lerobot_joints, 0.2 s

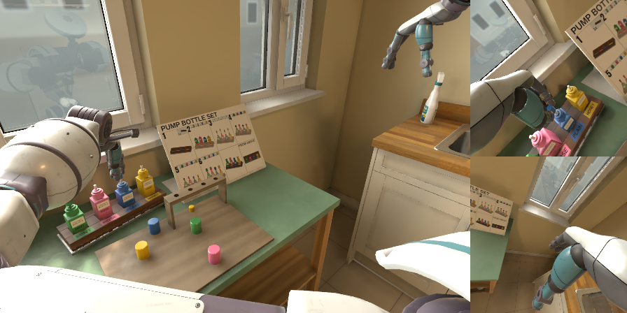R joints 127 52 -53 104 -105 106 -136, 706 -281 1320, 0 0 -100, 100 0 0, 119, tips 21 -14 152, 30 130 154, 6 130 155. L joints 120 70 -86 82 73 -56 23, 846 598 1017, 7 3 -100, -99 -13 -7, 2, tips 20 -45 152, 34 -75 155, 8 -60 152. Torso joints 397. Base. Camera 36 400 1455, 86 -21 -46, -24 -97 -2
{"right_j1.pos": 126.7, "right_j2.pos": 52.4, "right_j3.pos": -53.0, "right_j4.pos": 104.2, "right_j5.pos": -105.1, "right_j6.pos": 105.6, "right_j7.pos": -136.3, "right_grip.pos": 100, "right_thumb_x.pos": 21.3, "right_thumb_y.pos": -13.6, "right_thumb_z.pos": 151.9, "right_index_x.pos": 30.0, "right_index_y.pos": 129.6, "right_index_z.pos": 153.6, "right_middle_x.pos": 5.7, "right_middle_y.pos": 130.3, "right_middle_z.pos": 154.5, "left_j1.pos": 120.1, "left_j2.pos": 70.4, "left_j3.pos": -85.8, "left_j4.pos": 81.9, "left_j5.pos": 73.4, "left_j6.pos": -55.7, "left_j7.pos": 23.3, "left_grip.pos": 1, "left_thumb_x.pos": 20.4, "left_thumb_y.pos": -45.2, "left_thumb_z.pos": 152.4, "left_index_x.pos": 34.2, "left_index_y.pos": -75.1, "left_index_z.pos": 155.3, "left_middle_x.pos": 8.2, "left_middle_y.pos": -59.6, "left_middle_z.pos": 152.3, "t1.pos": 396.7, "forward.pos": 0.0, "left.pos": 0.0, "turn_left.pos": 0.0}

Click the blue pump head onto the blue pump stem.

{"right_j1.pos": 127.0, "right_j2.pos": 52.2, "right_j3.pos": -52.9, "right_j4.pos": 104.0, "right_j5.pos": -105.1, "right_j6.pos": 105.7, "right_j7.pos": -136.4, "right_grip.pos": 100, "right_thumb_x.pos": 21.2, "right_thumb_y.pos": -13.5, "right_thumb_z.pos": 151.9, "right_index_x.pos": 30.0, "right_index_y.pos": 129.5, "right_index_z.pos": 153.6, "right_middle_x.pos": 5.7, "right_middle_y.pos": 130.2, "right_middle_z.pos": 154.5, "left_j1.pos": 121.1, "left_j2.pos": 70.5, "left_j3.pos": -87.5, "left_j4.pos": 82.1, "left_j5.pos": 73.3, "left_j6.pos": -54.7, "left_j7.pos": 23.7, "left_grip.pos": 0, "left_thumb_x.pos": 24.9, "left_thumb_y.pos": -60.9, "left_thumb_z.pos": 147.1, "left_index_x.pos": 31.2, "left_index_y.pos": -58.3, "left_index_z.pos": 149.4, "left_middle_x.pos": 8.4, "left_middle_y.pos": -61.5, "left_middle_z.pos": 153.3, "t1.pos": 394.2, "forward.pos": 0.0, "left.pos": 0.0, "turn_left.pos": 0.0}
